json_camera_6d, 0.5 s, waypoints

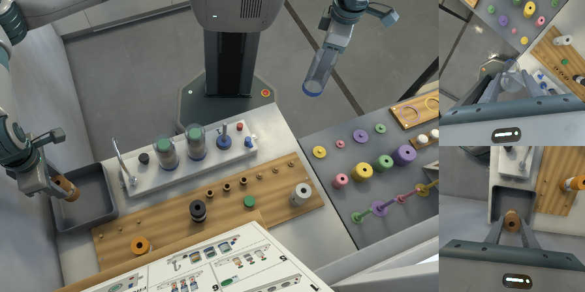R -407 99 839, -1 43 90, 37 84 -40, 43. L 266 -210 854, -1 43 90, -34 85 -40, 57. Base. Camera 964, 1 -43 -90
{"right": {"position": [-0.407, 0.099, 0.839], "rotation": [0.928, -0.335, 0.165, 0.374, 0.839, -0.396], "gripper": 0.043}, "left": {"position": [0.266, -0.210, 0.854], "rotation": [0.939, 0.317, -0.136, -0.345, 0.847, -0.404], "gripper": 0.057}, "base": [0.000, 0.000, 0.000]}

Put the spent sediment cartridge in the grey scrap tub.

{"right": {"position": [-0.413, 0.106, 0.846], "rotation": [0.927, -0.333, 0.170, 0.374, 0.838, -0.398], "gripper": 0.035}, "left": {"position": [0.267, -0.211, 0.853], "rotation": [0.938, 0.318, -0.135, -0.345, 0.847, -0.405], "gripper": 0.046}, "base": [0.000, 0.000, 0.000]}
